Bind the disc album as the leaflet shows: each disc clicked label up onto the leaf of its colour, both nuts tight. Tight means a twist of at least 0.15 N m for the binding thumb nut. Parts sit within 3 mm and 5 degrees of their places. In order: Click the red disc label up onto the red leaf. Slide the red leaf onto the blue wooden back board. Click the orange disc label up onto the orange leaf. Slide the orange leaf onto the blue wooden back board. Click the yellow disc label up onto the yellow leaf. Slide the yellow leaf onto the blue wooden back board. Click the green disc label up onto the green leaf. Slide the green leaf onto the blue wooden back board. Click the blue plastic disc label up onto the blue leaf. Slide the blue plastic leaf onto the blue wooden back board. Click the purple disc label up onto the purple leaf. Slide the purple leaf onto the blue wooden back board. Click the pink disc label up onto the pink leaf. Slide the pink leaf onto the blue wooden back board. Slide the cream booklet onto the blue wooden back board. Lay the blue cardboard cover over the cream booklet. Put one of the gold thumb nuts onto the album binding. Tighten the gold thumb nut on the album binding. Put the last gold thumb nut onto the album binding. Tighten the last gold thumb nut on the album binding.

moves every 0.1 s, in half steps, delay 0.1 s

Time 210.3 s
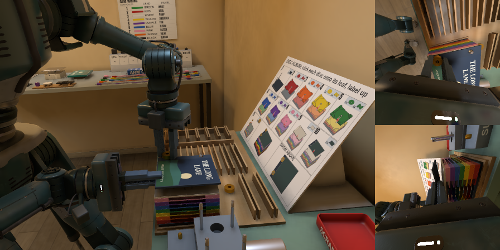C523 R478578372600500503500599488003e402558301 L479580397499600500591501458022e478534472

R499500502 L500500500500610500500
R497502501 L500500500500610500500
R491498501 L501500498501610498500
R483498499 L501500498501610498500
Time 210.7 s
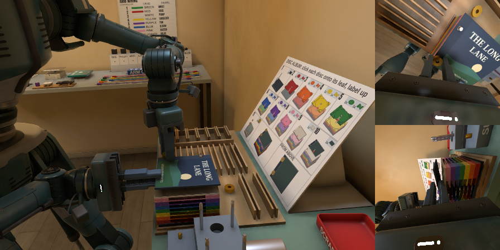C523 R478578372600500503501599488008e402559301 L479580397500600500529500404022e480530472

R472498499e492498492 L499500497500612500500e512474498
R468498498 L499500497500612500500
R473496497 L499500497501612498500
R478496500 L499500497501610498500
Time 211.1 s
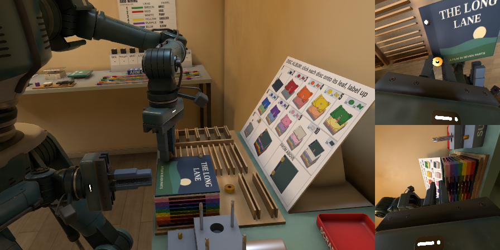C523 R472578371600500503501599488008e400558300 L479580397499600500450500414022e482525472

R487498501 L499500497500612500500
L497500497500612500500e508480497
L497500497500612500500
L497500497500612500500
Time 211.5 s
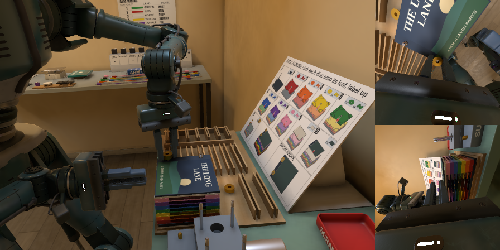C523 R470577372600500503501599488008e398559299 L479580397500600501402500479022e483521472

L496500498500612500500
L496500498498612499500e506478496
L496500498498612499500
R498498499 L496500498499612497500
